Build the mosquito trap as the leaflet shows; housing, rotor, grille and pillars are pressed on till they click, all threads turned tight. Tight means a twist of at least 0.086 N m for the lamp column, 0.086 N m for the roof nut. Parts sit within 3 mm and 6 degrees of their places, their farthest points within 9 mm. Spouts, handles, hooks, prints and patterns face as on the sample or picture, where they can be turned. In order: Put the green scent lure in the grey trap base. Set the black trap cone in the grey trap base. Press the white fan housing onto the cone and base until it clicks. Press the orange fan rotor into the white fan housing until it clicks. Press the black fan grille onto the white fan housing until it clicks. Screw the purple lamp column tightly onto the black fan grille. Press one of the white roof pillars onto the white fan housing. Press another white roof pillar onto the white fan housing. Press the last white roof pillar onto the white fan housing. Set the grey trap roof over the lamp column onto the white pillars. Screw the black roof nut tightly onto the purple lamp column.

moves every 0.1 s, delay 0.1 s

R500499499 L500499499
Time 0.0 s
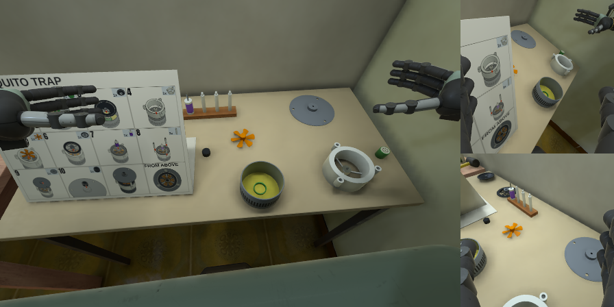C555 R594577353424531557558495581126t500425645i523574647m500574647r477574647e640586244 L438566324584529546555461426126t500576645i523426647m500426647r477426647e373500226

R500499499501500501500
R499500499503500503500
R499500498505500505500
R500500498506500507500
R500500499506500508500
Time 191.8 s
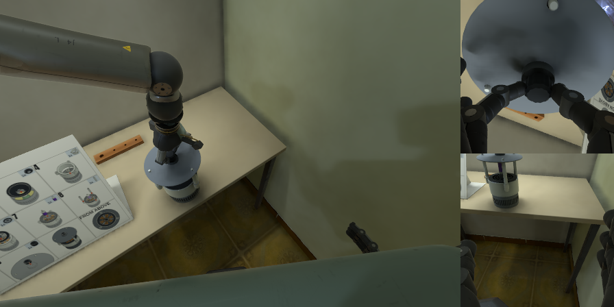C555 R567639277436523573573489567126t500425645i523574647m500574647r477574647e568593171 L454632346481597512453502412023t500522644i523422645m500482646r477421645e411526311

L499500498500537500500
L498500498500540499500t500486495
L498500498500541499500e480495488
L498501498500541500500
L499500498500541500500
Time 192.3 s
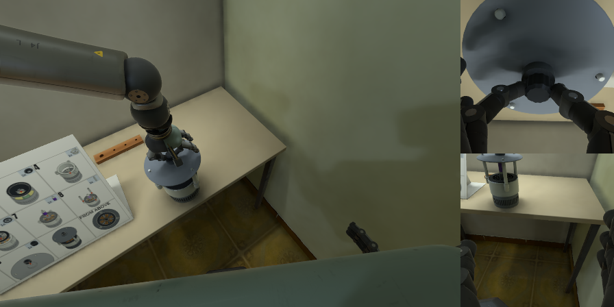C554 R567639277436523573573489567126t500425645i523574647m500574647r477574647e569593172 L454632346494597521407502463023t500522644i523422645m500482646r477422645e401523305

L499500498500541500500e474510487
L498500499500539499500
L498500499500532499500
L499500499500524500500t500489497m500515495
L500500499500514500500t500496499m500505498
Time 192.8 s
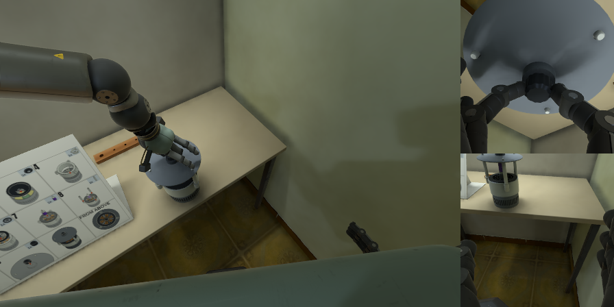C554 R567638277436523573573489567126t500425645i523574647m500574647r477574647e569593172 L454632346510597520406502534023t500522644i523422645m500482646r477422645e391526300

L501499499t500501500m500501500
Lm500499500
L501500499500498500500t500501500
L501500499499489501500t500501500m500499500
L501499500498478501500t500503500m500497500e514497509
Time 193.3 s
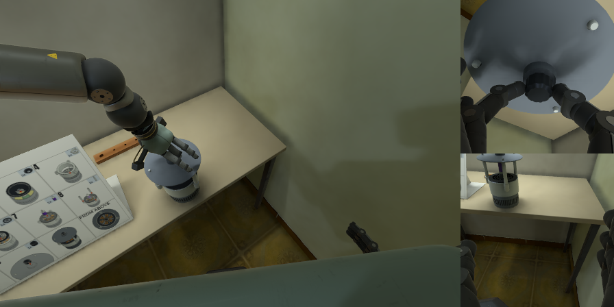C554 R567638277436523573573489567126t500425645i523574647m500574647r477574647e569593172 L454632346509598520405502532027t500524645i523422645m500480647r477422645e392526300

L501499500496467501500t500506500i500492496m500493500r500492496
L501499500494459501500i500484491m500493500r500486492
L501499500494455500500t500503500i500483490m500496500r500485491
L501499500494454500500t500500501i500484490r500487491e515504511
L500499500495454499500t500499500i500490492r500488491
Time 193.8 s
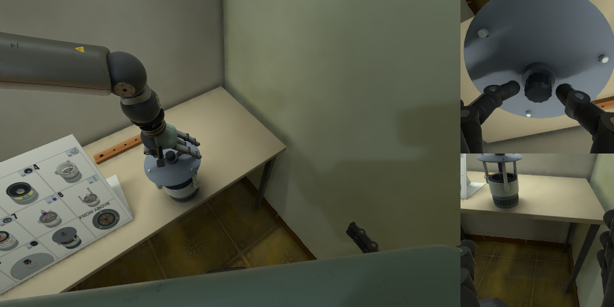C555 R567639277436523573573489567126t500425645i523574647m500574647r477574647e568593171 L454632346497599513406502466038t500529645i523408637m500474647r477409638e400527306

L500499500495454497500i500493494r500490493
L499499500496454496500i500496496e500509503
L498499500497456496500t500498500i500496497m500502500r500497497
L499499499497463496500t500495500m500505500
L500499499498473497500m500505500
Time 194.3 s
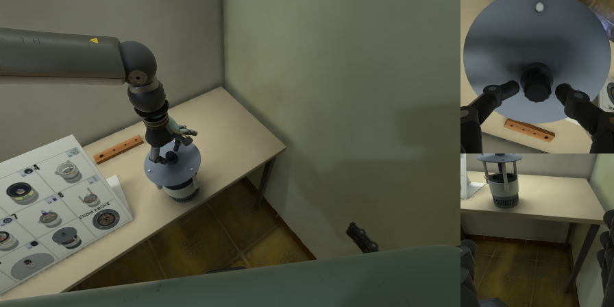C555 R567639277436523573573489567126t500425645i523574647m500574647r477574647e569593171 L454632346499600501468500405034t500527645i523397628m500475647r477400632e400533307

L499500498499485498500t500495500m500505500
Lt500495500m500505500
L500499499t500495500m500501500
Lt500495500
L500500499501502500500t500497499i500501501m500507498r500496496
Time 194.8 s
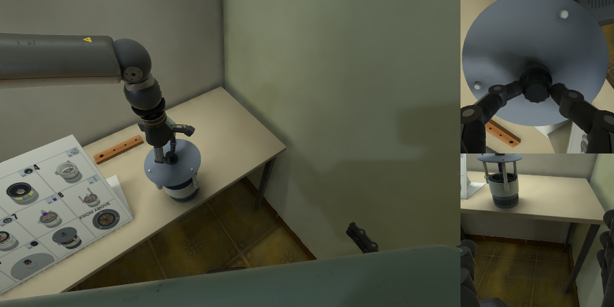C555 R567639277436523573573489567126t500425645i523574647m500574647r477574647e569593171 L454632346500600500481500402026t500522645i523397629m500478647r477402633e398534307

L500500499501513500500t500493497i500503503m500516495r500498499e503495500
L499501499500526500500t500488495i500507506m500523491r500502501
L500501499500539500500t500487495i500507506r500505504
L499500499500550500500t500486495i500507506m500522491r500506505e505490500
L499500499500555500500i500506505r500507505
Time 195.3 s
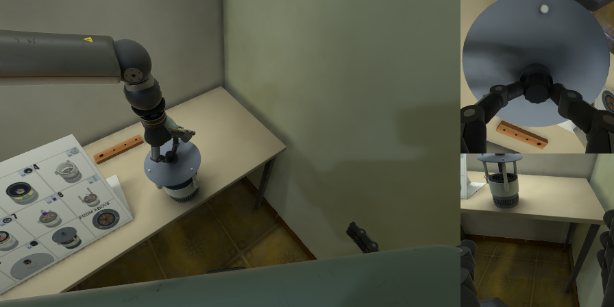C555 R567639277436523573573489567126t500425645i523574647m500574647r477574647e569592171 L454632346500600500440500420023t500521644i523403634m500480646r477404635e400530307

L499500499500556500500i500507505r500506504
L500500500500555500500e506489500
L500500500500555500500
L500500500500555499500i500503502r500497498e506488499
L500500500500555499500
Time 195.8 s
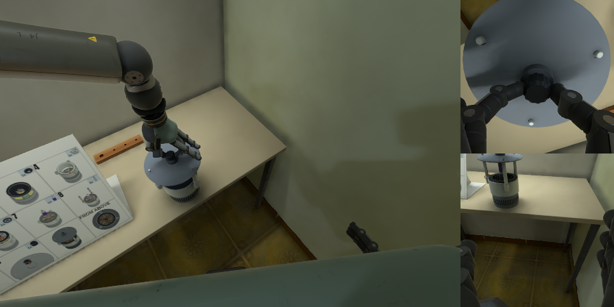C554 R567639277436523573573489567126t500425645i523574647m500574647r477574647e569593172 L454632346500600500401500513023t500521644i523410639m500481646r477415643e403524307

L500500500500555500500i500503502e502497500
L500500500500556500500
L500500500500555499500e500500500
L501500499501555499500e499501500
L501500499501555500500
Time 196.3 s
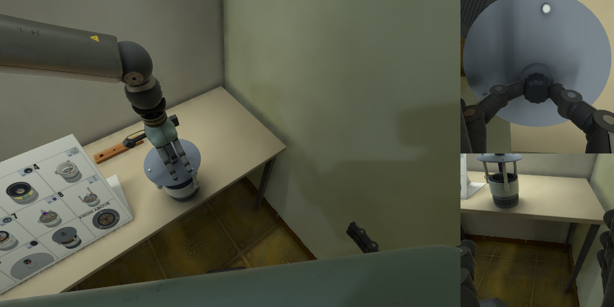C554 R567638277436523573573489567126t500425645i523574647m500574647r477574647e569592172 L454632347500600500461500592023t500521644i523413641m500480646r477414642e404523307

L501500499500555500500e501501501
L501500499500555500500
L501500499500555499500e499502500
L501500499500556499500
L501500499500555500500e499500500
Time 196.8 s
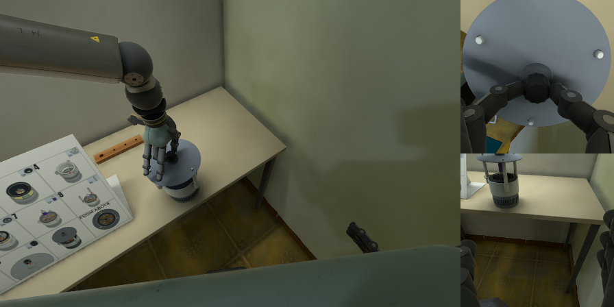C555 R567639277436523573573489567126t500425645i523574647m500574647r477574647e569592172 L454632347500600500560500580023t500521644i523413642m500480646r477414642e404522307

L501500498501556500500e500501501
L501500498500556500500
L500500498500555500500e499501500
L500500498500554499500
L500500498500555499500e498503500
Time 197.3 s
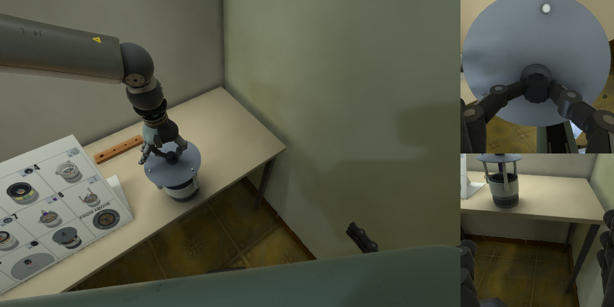C555 R567639277436523573573489567126t500425645i523574647m500574647r477574647e569593171 L454633346500600500599500489023t500520644i523413642m500480646r477414642e404522307

L500500498500554500500
L500500498500545500500
L500499498500534500500t500490497m500516495r500498499
L500499499500519500500t500497499m500506499r500499500
L500498499t500501500m500499500
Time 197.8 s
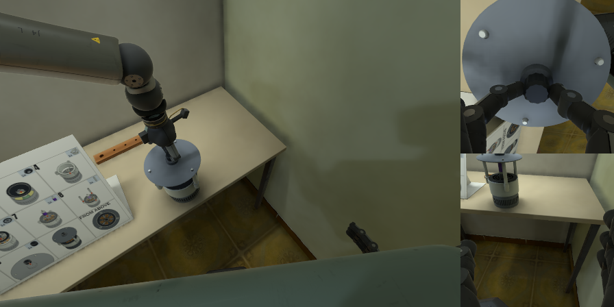C555 R567639277436523573573489567126t500425645i523574647m500574647r477574647e569593171 L454633346500600500560500420023t500521644i523413642m500480647r477413642e406520306

Lr500501500
L500499499500497500500t500501500
L500499499500486500500t500501500m500500499
L500499499500472500500t500503500i500499499m500498500r500496498
L500499499500458500500t500505500i500494496m500496500r500494496
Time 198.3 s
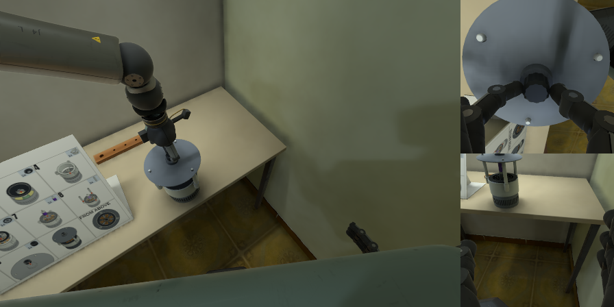C555 R567639277436523573573489567126t500425645i523574647m500574647r477574647e569593171 L454632346500600500574500433028t500523645i523413642m500477647r477418644e405522307

L499499499500448500500i500491494m500495500r500488492
L500499499500443500500i500488491m500497500r500484489
L500500500500442501500t500502500i500490492m500499500r500486490
L500500500500442501500i500493494
L500499499500441500500i500494494r500496497e495510500
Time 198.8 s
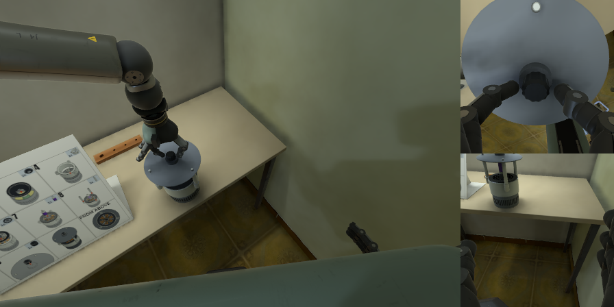C555 R567639277436523573573489567126t500425645i523574647m500574647r477574647e569593171 L454632346500600500595500531036t500527645i523402633m500473647r477405636e401529307

L500499499501442500500i500496496r500496497
L500499499500442501500i500496496r500496497
L499499499500442500500i500498498r500496496
L499500499500442500500r500496496e499502500
L499500499500441501500r500496496e502495500
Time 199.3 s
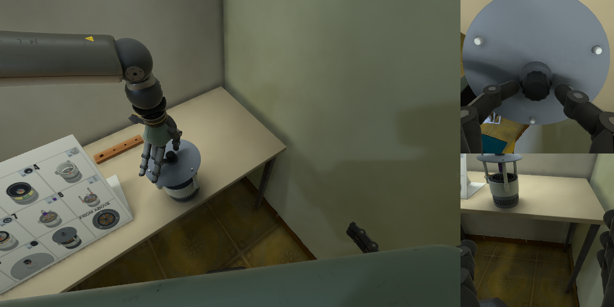C555 R567639277436523573573489567126t500425645i523574647m500574647r477574647e569592171 L454632346500600500515500599036t500528645i523402633m500473647r477401632e399534307

L500499499500441501500i500495496
L501499499500441500500e500500500
L500499499500442500500
L499499498500441500500e501499500
L499500498500441500500i500498498e502497500
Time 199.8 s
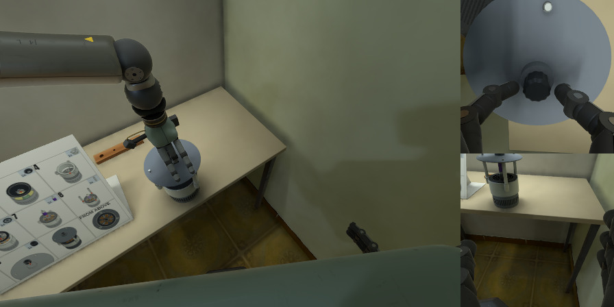C555 R567639277436523573573489567126t500425645i523574647m500574647r477574647e569593171 L454632347500600500425500566036t500528645i523399631m500473647r477398629e399534307

L500499499500442500500
L500499499500442500500e501499500
L499499498500441500500i500498498e502497500
L500499498500442501500
L500500498500441500500i500497497e502500501
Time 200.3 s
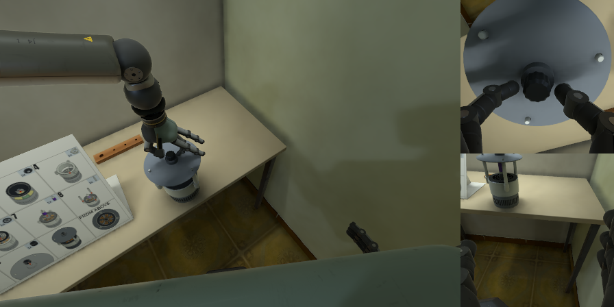C555 R567639277436523573573489567126t500425645i523574647m500574647r477574647e569592171 L454632346500600500407500463036t500528645i523399631m500473647r477398629e399534307

L500500499500441500500
L500499499500442500500e498505500
L500499499500443500500t500499500i500498498m500502500e501498500
L500499499500453500500t500495500m500505500
L500499499500465500500m500505500e500501500
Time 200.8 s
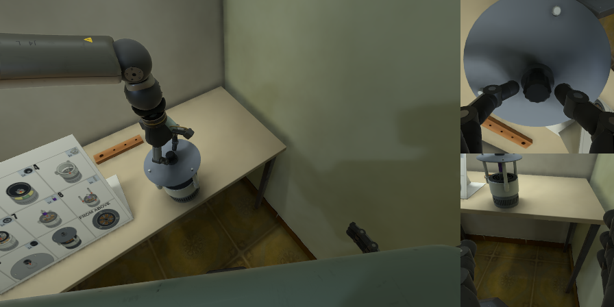C555 R567639277436523573573489567126t500425645i523574647m500574647r477574647e569592171 L454632346500600500489500401035t500527645i523400631m500474647r477398629e399534307

L500499499500480500500m500505500
Lt500495500m500505500
Lt500495500m500505500
Lt500498500m500504499
L500500499500502500500t500494498i500499499m500512496r500503503
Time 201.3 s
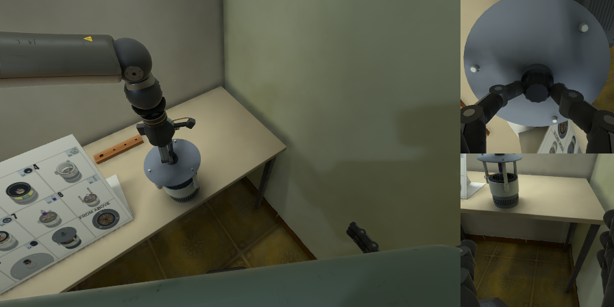C555 R567638277436523573573489567126t500425645i523574647m500574647r477574647e569592171 L454632346500600500513500401025t500522645i523400632m500479647r477398629e399534307

L500501499500514500500t500489496i500503502m500519492r500505504
L500501499500528500500t500487495i500506505m500521491r500506505
L500500498500542500500t500486495i500506505m500522492r500506505e503492500
L500500498500553500500i500505503m500521492r500506505
L499500499500557500500i500504503r500507505e503489499
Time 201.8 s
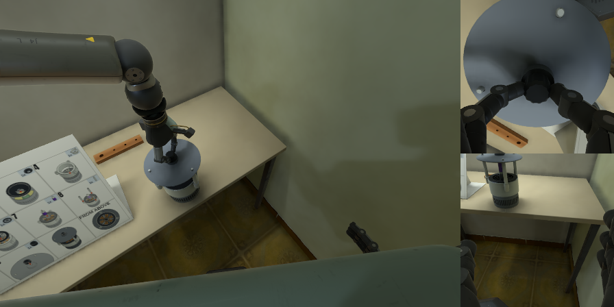C555 R567639277436523573573489567126t500425645i523574647m500574647r477574647e569592171 L454632346500600500455500411023t500521645i523408638m500481646r477405635e400531307

L500500499500558499500r500507505
L500500498500558499500i500505503r500507504e505488499
L499500499500559500500i500502501r500507504
L500500499500558500500r500507504e507488500
L500500499500558499500i500502501r500507504
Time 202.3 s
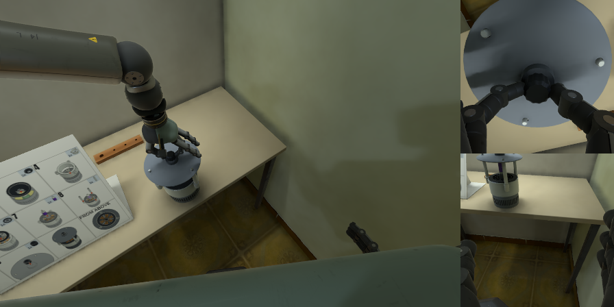C555 R567639277436523573573489567126t500425645i523574647m500574647r477574647e569593172 L454633346500600500401500511023t500521645i523412640m500481646r477416642e403525307

L500500499500559499500i500504502r500507503e508487499
L499500499501558500500e505492499
L500500499501558500500i500504502r500504501
L500500499500558500500i500504502e499502500
L500500499500559500500
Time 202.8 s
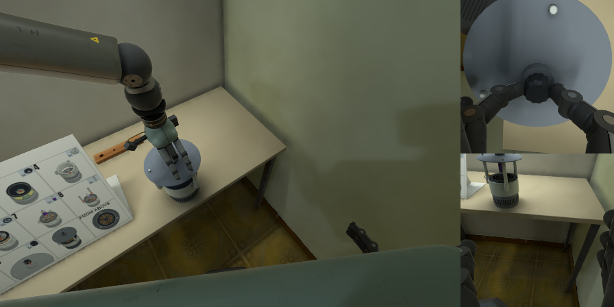C554 R567639277436523573573489567126t500425645i523574647m500574647r477574647e568592172 L454632346500600500455500590023t500521645i523417643m500481646r477423645e405521307

L500500499500558499500e500500500
L500500499500559500500i500503501e499502501
L500500499500559500500
L500500499500559500500e500502501
L500500499500559500500
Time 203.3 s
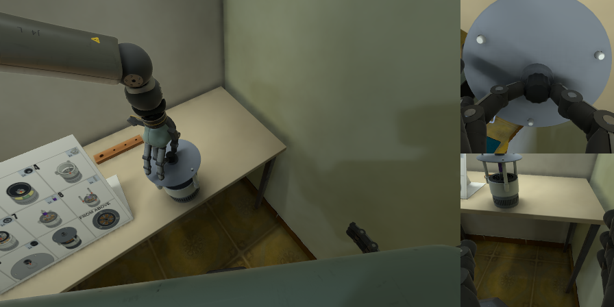C555 R567639277436523573573489567126t500425645i523574647m500574647r477574647e569593172 L454633346500600500568500573023t500521645i523421645m500481646r477423645e405521307

L500500499500559499500e498503500
L500500499500558499500
L500500499500558500500e499504501
L500500499500559500500
L500500499500559499500e499501500
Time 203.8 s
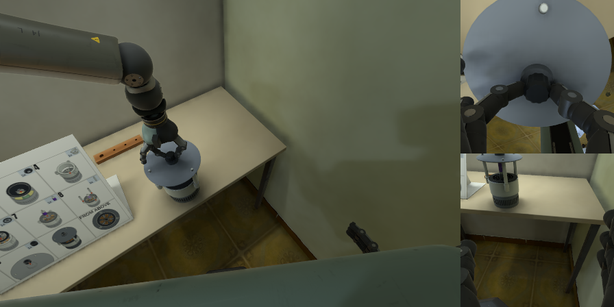C555 R567639277436523573573489567126t500425645i523574647m500574647r477574647e569592171 L454633346500600500598500482023t500521645i523422645m500481646r477423645e405521307

L500500499500556500500
L500500498500547500500
L500500498500536500500t500490496i500501500m500516494
L500499499500519499500t500496499i500501500m500506499
L500498499500506499500t500501500i500499500m500500501
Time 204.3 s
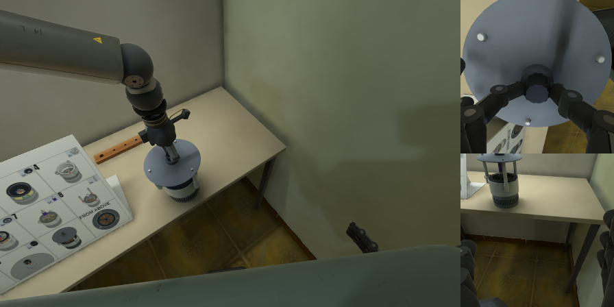C555 R567639277436523573573489567126t500425645i523574647m500574647r477574647e568593171 L454633346500600500559500419023t500521644i523422645m500480646r477423645e406519306

Li500499500m500499500
L499499499500498500500t500501500
L499499499500486500500t500501500m500500499
L500499499500472500500t500503500i500497499m500497500r500497499
L500499499500458501500t500506500i500490495m500495500r500490495
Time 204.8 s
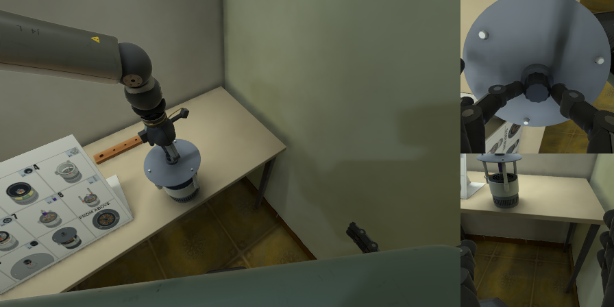C555 R567639277436523573573489567126t500425645i523574647m500574647r477574647e568593171 L454632346500600500574499433028t500524645i523421645m500478647r477423645e405521306

L499500499500448501500t500505500i500486492m500494500r500486493
L500500499501443500500t500503500i500483489m500497500r500483490
L500499499500441500500i500486490
L500499499500442500500i500491492r500489492e496510501
L500499499500442501500i500495495r500492494
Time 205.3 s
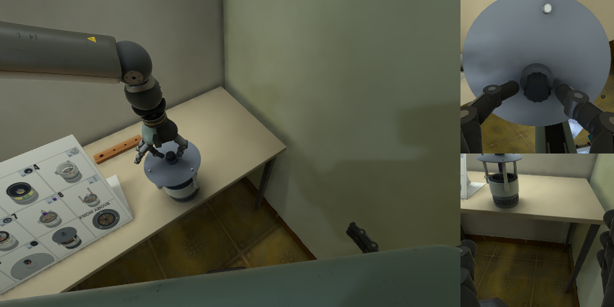C555 R567639277436523573573489567126t500425645i523574647m500574647r477574647e569592171 L454632346500600500591500541037t500528645i523401632m500473647r477402633e401527307

L500499498500442501500i500497497
L500500498500441500500
L500500499500441500500r500499499e495510500
L500499499500441500500
L500499499500442501500e500504501
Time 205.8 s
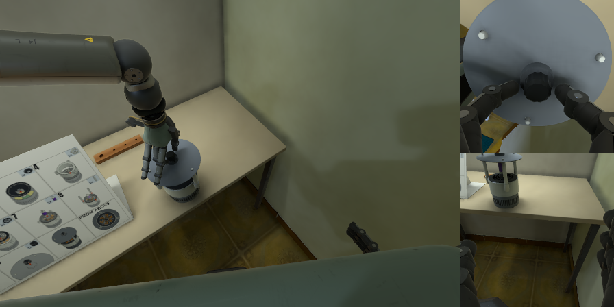C555 R567639277436523573573489567126t500425645i523574647m500574647r477574647e569592171 L454632346500600500515500599037t500528645i523401632m500473647r477398630e399533307

L500500499500441501500e500498500
L500499499500441500500
L500499499500442500500i500496496r500498498e500499500
L499499499500442500500e501498500
L500499499500442501500e500499500
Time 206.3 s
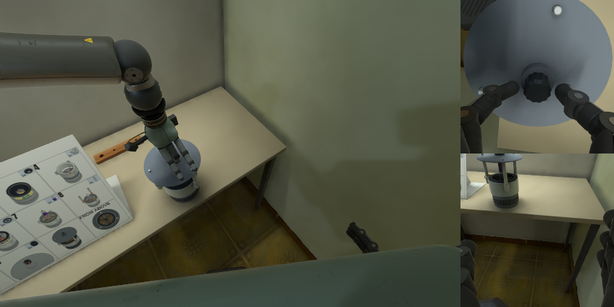C555 R567639277436523573573489567126t500425645i523574647m500574647r477574647e569593171 L454632346500600500418500557037t500528645i523401632m500473647r477399631e399533307

L500500498500442500500e501499500
L500499499500442500500
L500499499500441500500e499502500
L500499499500441500500e501498500
L500499498500442501500
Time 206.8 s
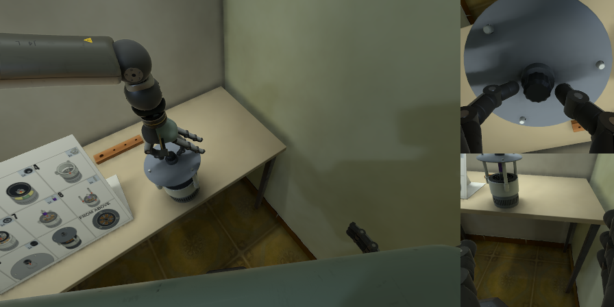C555 R567639277436523573573489567126t500425645i523574647m500574647r477574647e569593171 L454632346500600500412500453037t500528645i523401632m500473647r477399631e399533307

L500499498500441500500e501498500
L500500499500441500500e501497500
L500499499500444500500t500498500i500496497m500502500r500498498
L500500499500453500500t500495500m500505500
L499499499500465500500m500505500e498506500
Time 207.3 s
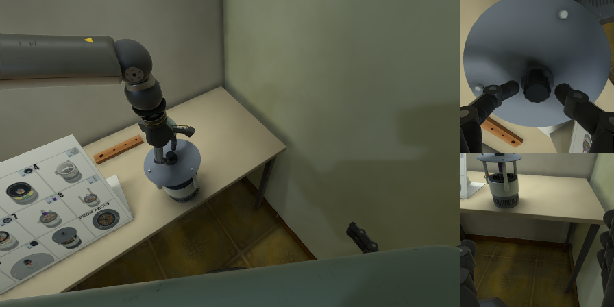C555 R567639277436523573573489567126t500425645i523574647m500574647r477574647e569592171 L454632346500600500502500400032t500526645i523399630m500476647r477400631e398535307

L500499499500480500500t500495500m500505500
Lt500495500m500505500
L500500499500499500500t500495500m500506500
Lt500499500m500502499
L500499499500502500500t500494498i500502502m500510496r500499499
L500500499500513500500t500489495i500505504m500519492r500502502
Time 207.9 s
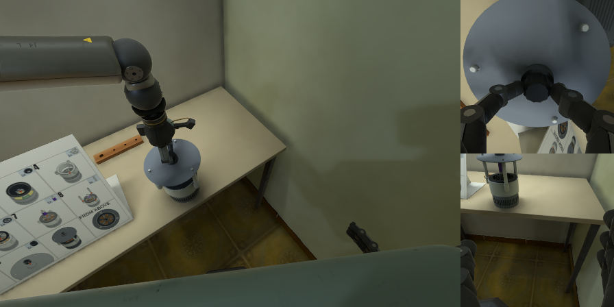C555 R567639277436523573573489567126t500425645i523574647m500574647r477574647e569592171 L454632346500600500513500401026t500522645i523397629m500479647r477400631e398536307

L500500499500526500500t500484493i500506505m500525489r500505504
L500500498500539500500t500485494i500506505m500524490r500507505e503491500
L500500498500549500500t500485494i500506505r500507505
L500499499500552500500i500506505r500507505
L500499499500554499500i500507505r500507504e504489499
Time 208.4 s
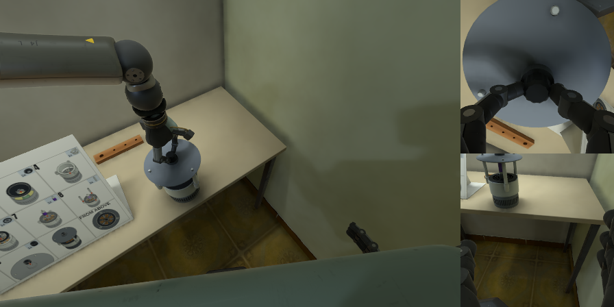C555 R567639277436523573573489567126t500425645i523574647m500574647r477574647e569593171 L454633346500600500450500413023t500521644i523405636m500481646r477407637e399532307

L500499499500554499500r500507504
L500499498500554500500
L500500499500554500500i500503502r500506503e505489500
L500499499500554500500i500503502r500506503
L500499499500553500500
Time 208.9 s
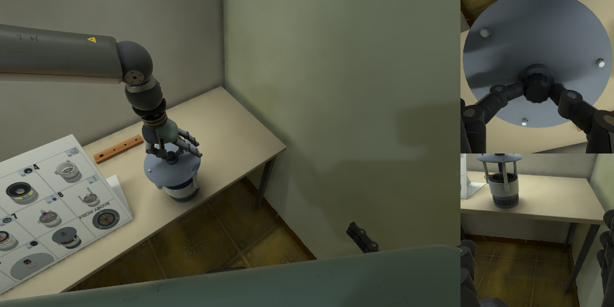C555 R567639277436523573573489567126t500425645i523574647m500574647r477574647e569593171 L454633346500600500400500507023t500521644i523412641m500481646r477418643e402527307

L500499499500554499500i500501500r500505502e507488499
L500499499500554499500
L500499499501554500500i500501500e501498500
L500499499501554500500i500504502
L500499499500554499500e499502500
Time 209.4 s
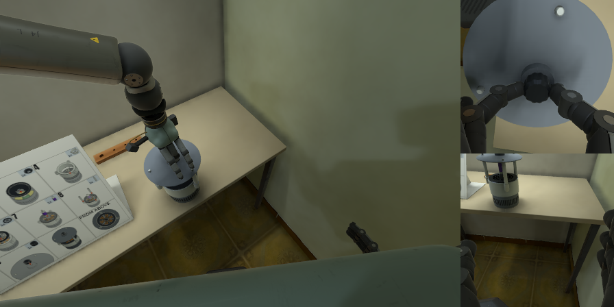C555 R567639277436523573573489567126t500425645i523574647m500574647r477574647e569592171 L454633346500600500446500584023t500521644i523414641m500481646r477422645e404523307

L500499499500554500500i500505502
L500499498500554500500e500501500
L500499498500554500500i500503501
L500499499500554500500i500503501e500500500
L500499499500553500500e498504501
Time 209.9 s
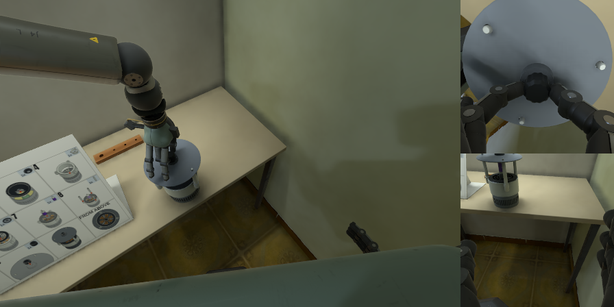C555 R567638277436523573573489567126t500425645i523574647m500574647r477574647e569592171 L454633346500600500543500590023t500521644i523420644m500481646r477422645e404522307

L500499499500552499500
L500500499500544499500
L500499498500532500500t500489496m500518493e499502500
L500499498500518500500t500496499m500506498
L500499499t500501500m500499500
